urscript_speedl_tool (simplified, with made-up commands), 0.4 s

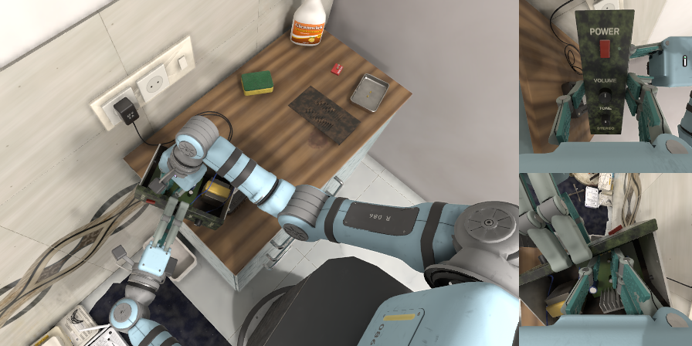R -172 776 283, -37 92 -12, -74 -22 64, 17. L -161 787 237, 26 10 96, 34 -94 1, 65. Camera 952, 4 92 39, 100 -4 0

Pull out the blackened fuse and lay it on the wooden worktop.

right: speedl(in_tool([-0.029, 0.005, -0.003, -0.02, 0.01, 0.24]), a=5)
right: rq_move(234)
left: speedl(in_tool([0.000, 0.000, 0.000, 0.00, 0.00, 0.00]), a=5)
left: rq_move(137)
